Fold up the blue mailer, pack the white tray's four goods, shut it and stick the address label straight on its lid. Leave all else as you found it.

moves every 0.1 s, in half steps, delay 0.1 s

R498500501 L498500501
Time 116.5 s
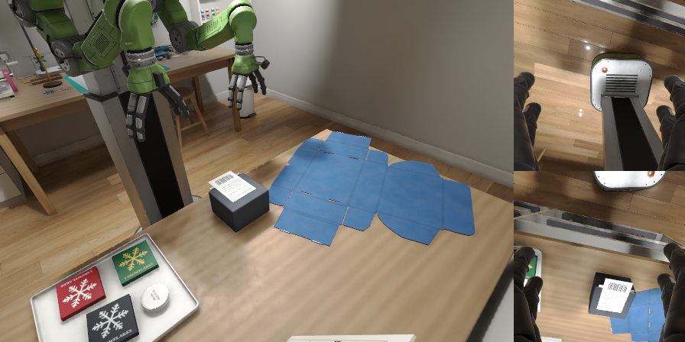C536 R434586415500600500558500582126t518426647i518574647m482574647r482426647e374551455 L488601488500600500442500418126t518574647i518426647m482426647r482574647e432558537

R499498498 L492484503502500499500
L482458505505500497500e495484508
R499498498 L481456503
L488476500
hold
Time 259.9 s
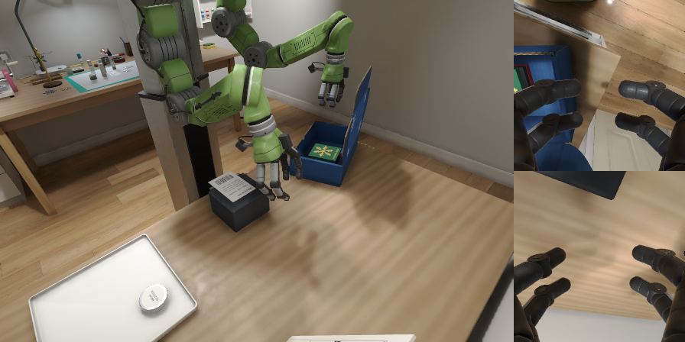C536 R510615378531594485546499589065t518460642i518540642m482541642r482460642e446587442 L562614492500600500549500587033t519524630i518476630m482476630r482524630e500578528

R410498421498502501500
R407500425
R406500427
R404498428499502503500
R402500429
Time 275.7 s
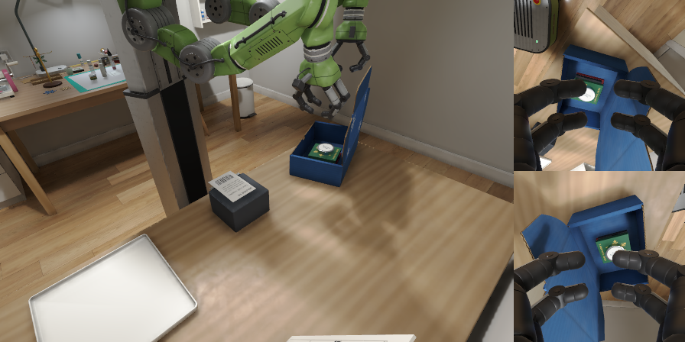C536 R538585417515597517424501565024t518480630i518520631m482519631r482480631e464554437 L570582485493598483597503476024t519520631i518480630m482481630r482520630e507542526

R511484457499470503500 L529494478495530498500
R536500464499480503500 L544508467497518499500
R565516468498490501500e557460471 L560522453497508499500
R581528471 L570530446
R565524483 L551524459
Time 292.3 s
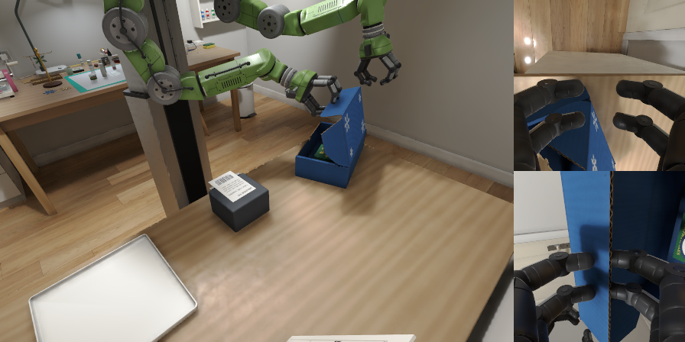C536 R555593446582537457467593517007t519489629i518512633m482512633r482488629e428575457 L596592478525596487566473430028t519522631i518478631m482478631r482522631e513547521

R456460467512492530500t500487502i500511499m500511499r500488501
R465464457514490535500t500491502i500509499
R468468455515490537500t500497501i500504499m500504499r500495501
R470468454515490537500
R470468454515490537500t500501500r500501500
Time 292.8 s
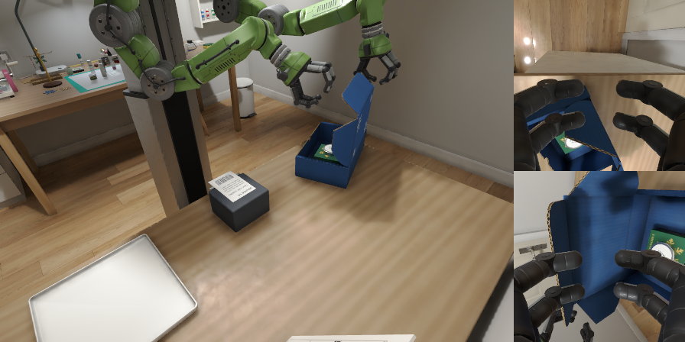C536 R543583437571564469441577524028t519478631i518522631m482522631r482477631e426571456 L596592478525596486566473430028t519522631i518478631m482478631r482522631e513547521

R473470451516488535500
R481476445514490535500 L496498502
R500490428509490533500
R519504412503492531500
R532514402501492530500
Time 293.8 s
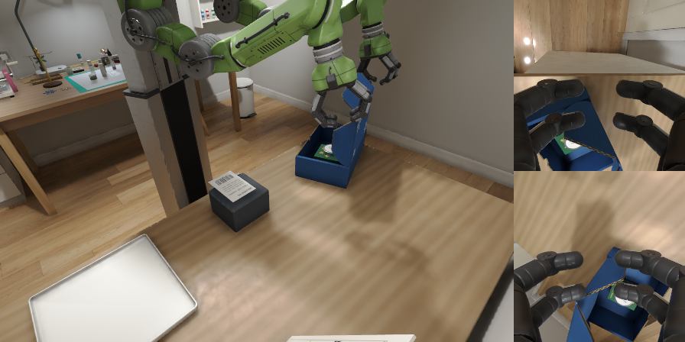C536 R548584399530595487407532518028t519478631i518522631m482522631r482478631e464552438 L596592478525596486566473430028t519522631i518478631m482478631r482522631e513548521

R512542488
hold
hold
hold
hold
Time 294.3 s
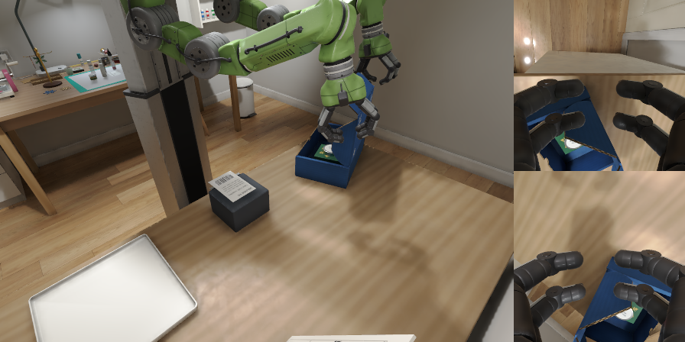C536 R551592394525596487405527516028t519478631i518522631m482522631r482478631e468551435 L596592478525596486566473430028t519522631i518478631m482478631r482522631e513548521

hold
R500502500 L500500500
R500502500 L500500500
hold
L498498501
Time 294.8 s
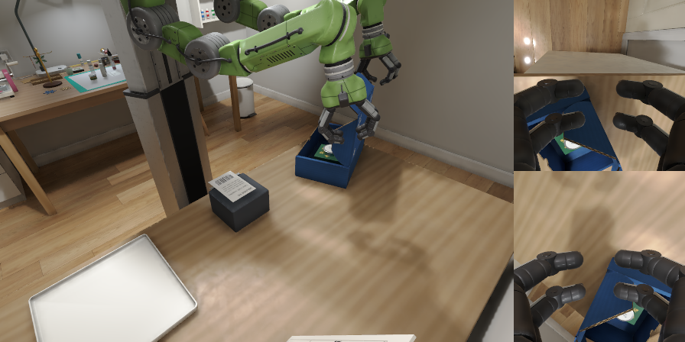C536 R552592394525596487405527516028t519478631i518522631m482522631r482478631e468551435 L596592478525596486566473430028t519522631i518478631m482478631r482522631e513548521

hold
R498498501
R504502509 L493504490
R513512525499500498500 L483512473499500498500
R518514538 L476514463
R517508541 L474510462
R512502541499500498500 L473502466498500496500
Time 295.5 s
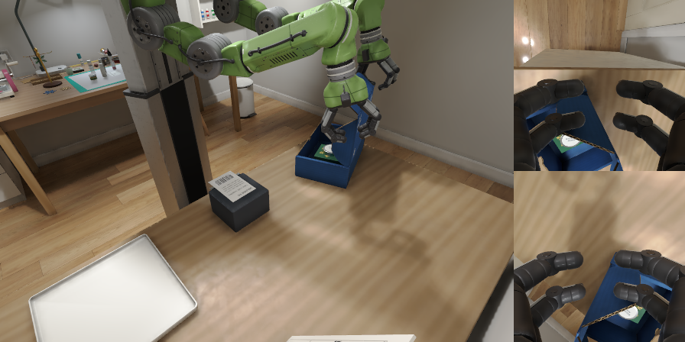C536 R555594399526596487405528516028t519478631i518522631m482522631r482478631e469552437 L593594472525596486566472430028t519522631i518478631m482478631r482522631e512549520

R507500539497500495500 L471500471497500495500
R500500538497500493500 L470500478497500493500
R494502536494500492500m500500499 L467502486496500491500
R485508533492500486500 L464508494492500486500
R474514530488500479500 L460514505488500479500m500501499
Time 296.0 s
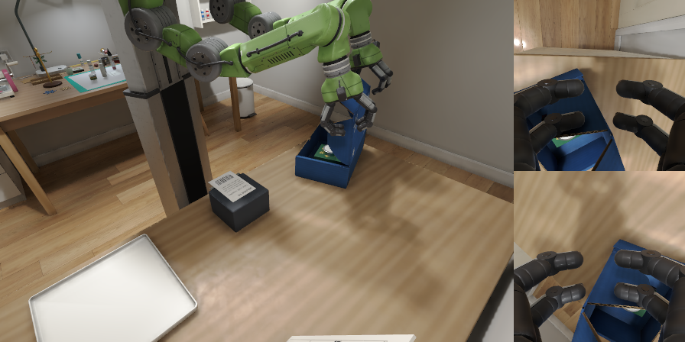C536 R556595409531594483407533514028t519478631i518522631m482522630r482478631e466555442 L586595466532593484564466431028t519522631i518478631m482478631r482522631e506552519

R462520528490500478500 L456520514489500481500
R459526525 L454526519493500490500
R468522517m500500501 L465524516
R486514508
R496506502500500500500r500501500 L497506499500498500500m500500501
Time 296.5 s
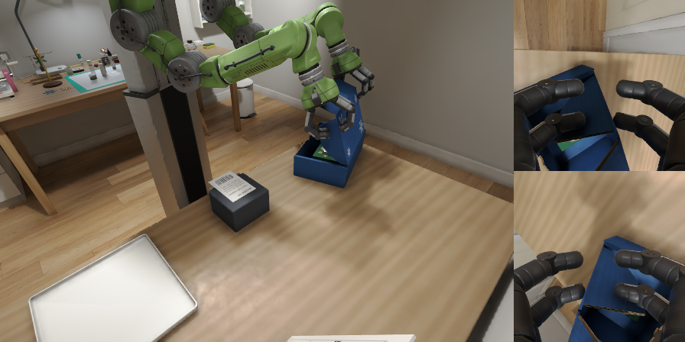C536 R548600414541588478411544512028t519478631i518522631m482522630r482477631e451564448 L577599470541588478560455433028t519522631i518478631m482478630r482522631e491561528

hold
hold
Lr500499500
R492504506r500502500 L489504505
R481512511 L478512510
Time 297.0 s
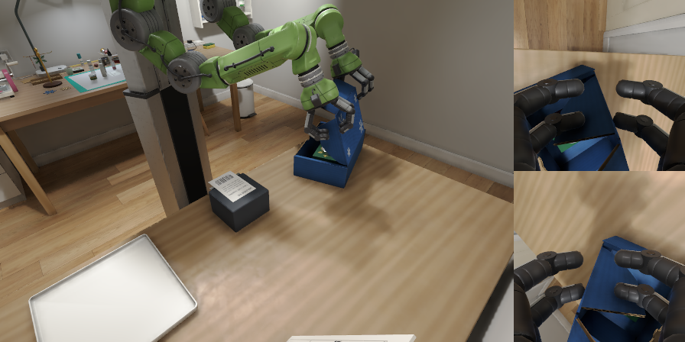C536 R548600414541589478411544512028t519478631i518522631m482522631r482477631e450565449 L577600469541588478560455434028t519522631i518478631m482478631r482522631e491562528

R472522515 L472522515
R469530519m500499500r500502499 L468530517
R470538516 L469538514
R474542514r500502499 L475540512
R478546510 L481544511
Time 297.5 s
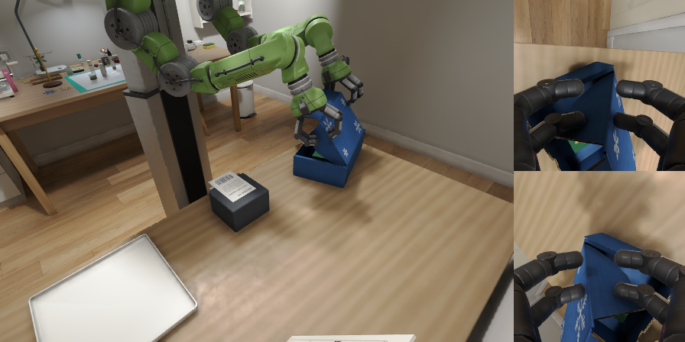C536 R541607418541588478411544512028t519478631i518522631m482523631r482477631e443567451 L570607473541588478560455434028t519522631i518478631m482477631r482522631e485565532

R481548507m500498500 L486546513
R486540502r500504500 L491538509m500502499
R492522502m500497499r500504500 L495518504
L498504501m500503498
Rm500495498r500504500 Lm500504498
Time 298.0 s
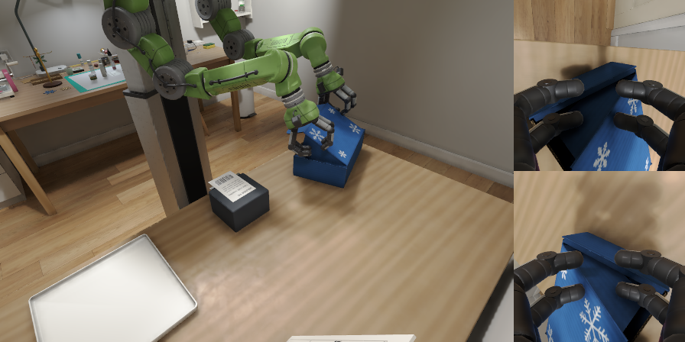C536 R538615419542588478411545512028t519478631i518522631m482524632r482477630e438570452 L568616475541588478560455434028t519522631i518478631m482476632r482523631e481567535

Lr500498499
Lm500504498
R496502495t500494500i500506500m500501498r500498501 L500498504t500506500i500494500m500498498r500505499
R492502486t500491500i500509500m500506498r500493501 L504498514t500511502i500488502m500491501r500512502
R486502480t500492500m500508498r500492501 L509496520t500513507i500484509m500483509r500519510
R486498480i500505499m500507499r500493499 L510496522t500515514i500483515m500479516r500518515
R486496480m500504500r500496499 L508496523t500517513i500482513m500481513r500517513
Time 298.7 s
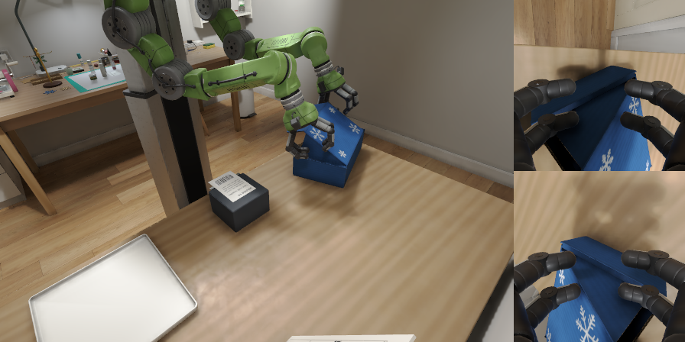C536 R537616416541589478411544512043t519470631i518529631m482528630r482471631e437570452 L569616477541588478560455434049t519532634i518467634m482468634r482533634e481568536

R488496479m500501501 L508498523t500516508i500485507m500485507r500514507
R491472484 L526494504497496503500t500510502m500492502
R497430495r500501500 L556490470493488510500r500504500
R504400505r500502500 L582484445491482515500t500502500
R507394510 L590484437490480518500t500501500
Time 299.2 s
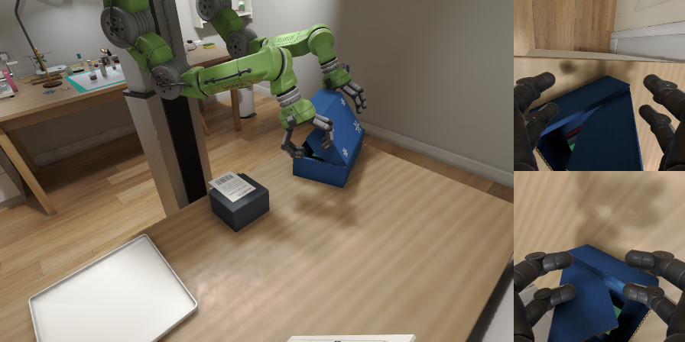C536 R534609412541588478411545512046t519469631i518531630m482531630r482467630e437569451 L576614478539589478564456437090t519553647i518447647m482446647r482554647e487566533

R507410521504502505500 L587482436489480518500
R509432533509506511500 L585480437489480518500
R510458550517512518500 L576482436490482516500
R513482562522516523500 L564486433490482516500
R515498572523516527500 L533496428492486510500
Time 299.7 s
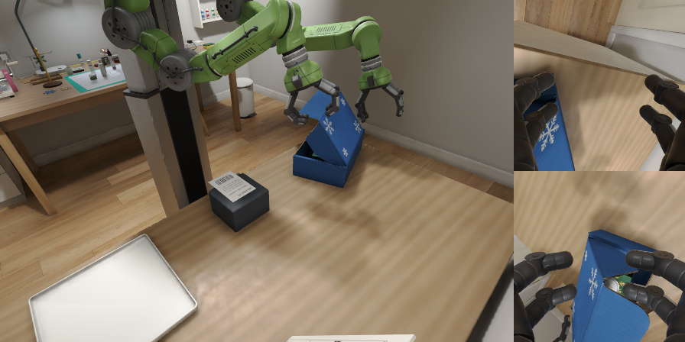C536 R537589419535592482409538519047t519469631i518531630m482531630r482469630e446562450 L599611461528593476581463453092t519554647i518446647m482446647r482554647e515552516

R516502574526516528500 L494506419495492504500
R515502572526516528500 L463520414
R513502571525516526500 L448522410
R513504571525516526500 L454518429
R515504570527516525500 L473508464
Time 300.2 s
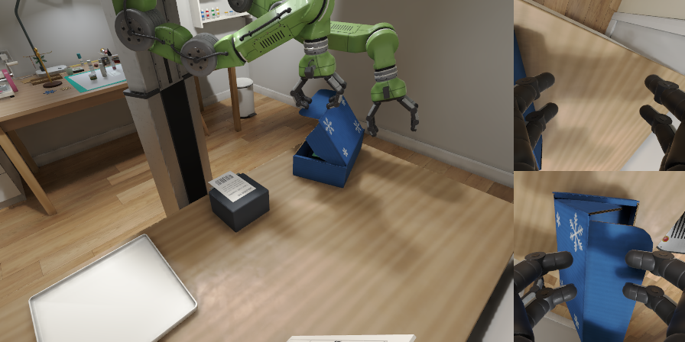C536 R541590438510600500408509538047t519469631i518531630m482531630r482469630e462553450 L598614440524594474585467460092t519554647i518446647m482446647r482554647e522542503

R512502554520512519500
R504500529510506508500
hold
R496498502
R496498500500500500500
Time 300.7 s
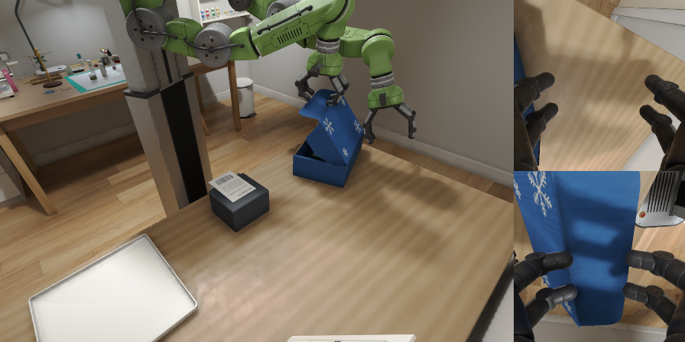C536 R543591450497599513412491546047t519469631i518531630m482531630r482469630e470548451 L595616435525593474585466460092t519554647i518446647m482446647r482554647e521541500

hold
hold
hold
hold
L497498503
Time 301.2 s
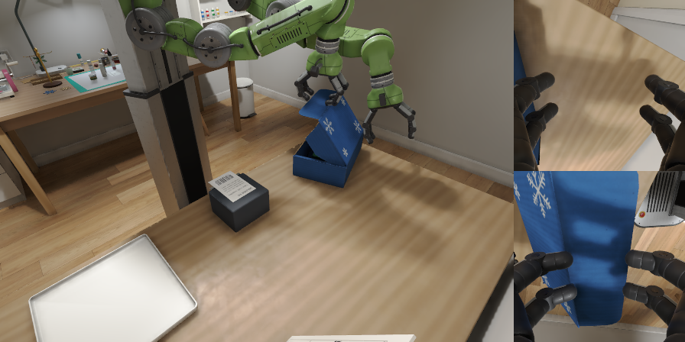C536 R543591449497599514412491546047t519469631i518531630m482531630r482469630e470548451 L595616435525593474585466460092t519554647i518446647m482446647r482554647e521541500

hold
hold
hold
R512508497506498513500 L488508508
R521516493513498523500 L478518514500502500500
R517520494511498519500 L475526518
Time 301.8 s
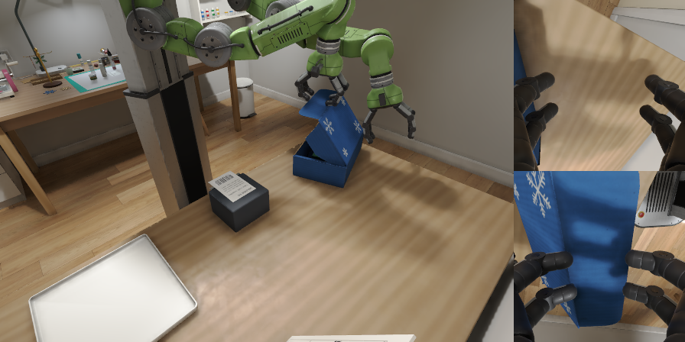C536 R543592449493599515412487545047t519469631i518531630m482531630r482469630e473547450 L594616435525593474585466460092t519554647i518446647m482446647r482554647e520542501

R504526500504500505500 L480520514
R490532507495502489500 L484510509
R476534511488504479500 L489500505
R473536513486504474500
R475538512486502474500
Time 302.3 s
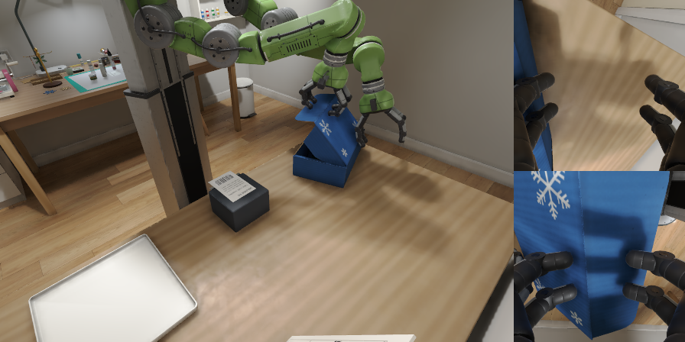C536 R544599449492598516412485546047t519469631i518532630m482531630r482469630e473550450 L590620438525593474585466459092t519554647i518446647m482446647r482554647e516548504

R478538510486502474500
R484532508485504472500
R491526504484504470500i500499501
R497518499483504468500
R503514497484504465500
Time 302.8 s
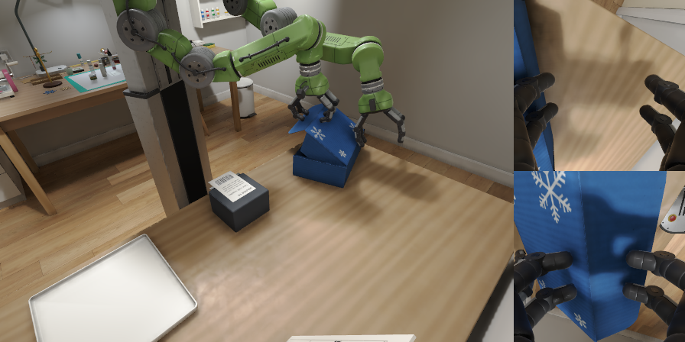C536 R541608451517599502413514548047t519469631i518532630m482531631r482469630e455564454 L590621438524593474585466459091t519554647i518447647m482446647r482554647e516548504

R508514494484504465500
R514516492484504470500i500499501 L498498501
R517520490487502475500 Li500499499
R520522491492500484500 Li500497499
R522524490495500489500i500498501 Li500496499
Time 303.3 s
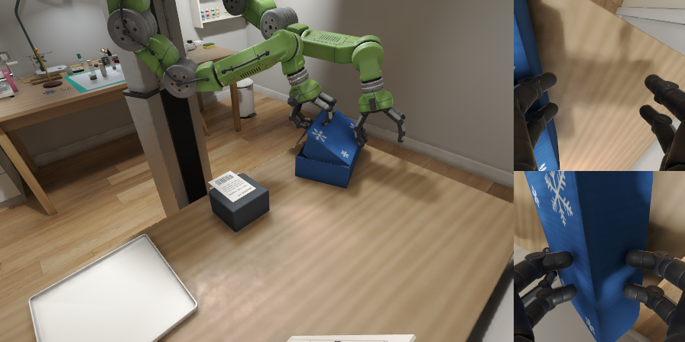C536 R544611449541590488422542547047t519469631i518532630m482531631r482469630e442571456 L590620438525593474585466459089t519554647i518448647m482446647r482554647e517547504

R516526492494502487500
R505530496491502484500 Li500495499
R492530502487504477500t500501500i500498499m500497499r500503499 Li500494499
R485526507485504472500t500503499i500495498m500493498r500506498
R485518507490502478500 Li500493500
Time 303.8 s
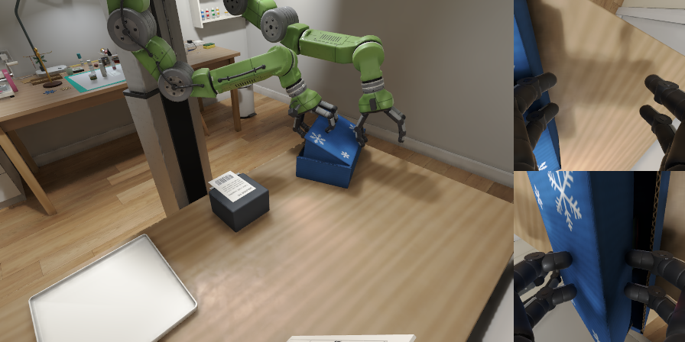C536 R547617448550585483427552545047t519468631i518531631m482532630r482469630e437573457 L590620438524593474585466459089t519554647i518449646m482446647r482554647e517547503

Rm500494499
Rt500505498i500498499m500496500r500502500 Li500493500
Ri500499500
Rt500504499i500501500m500498500r500499501 L501496502i500494499
Rt500503500i500502501m500499500 L520472506500496500500
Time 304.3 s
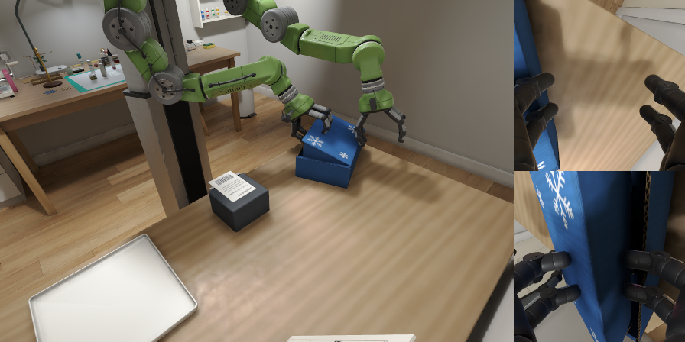C536 R545620448560577477435563542045t519467631i518528630m482530630r482473629e430575457 L590620438524593474585466459092t519554647i518446647m482446647r482554647e517547503

R500500500501500502500t500502500r500498501 L542444516499494498500
R499500498502500514500m500499500 L552434542i500501500
R499498498504498529500i500502500 L543448570500498500500i500504500
R498496501508496536500i500499500 L526466589503498501500
R497498503509496538500t500503499m500498500r500501500 L504482595505500502500
